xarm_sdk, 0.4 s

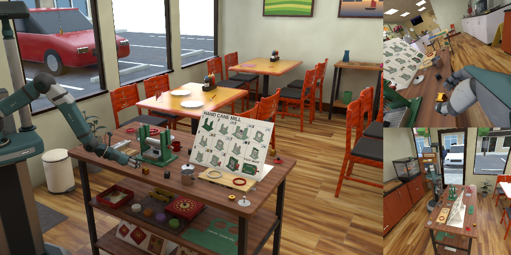R 409 561 83, -13 85 -52, 98 4 -18, 42, tips 15 18 125, 23 75 125, 7 75 125. Base. Camera 1866 -147 878, -75 55 -36, 60 80 -2
arm.set_servo_cartesian([409.3, 561.3, 83.5, -160.3, -56.7, 75.4])
arm.set_gripper_position(372)
arm.move_thumb(15.1, 18.1, 124.5)
arm.move_index(23.5, 75.0, 125.5)
arm.move_middle(6.7, 75.3, 125.2)
base.move(0.0, 0.0, 0.0)

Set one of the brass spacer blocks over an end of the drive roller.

arm.set_servo_cartesian([422.8, 541.3, 78.4, -179.5, -56.3, 94.6])
arm.set_gripper_position(369)
arm.move_thumb(15.4, 18.5, 124.9)
arm.move_index(23.5, 75.2, 125.5)
arm.move_middle(6.6, 75.2, 125.4)
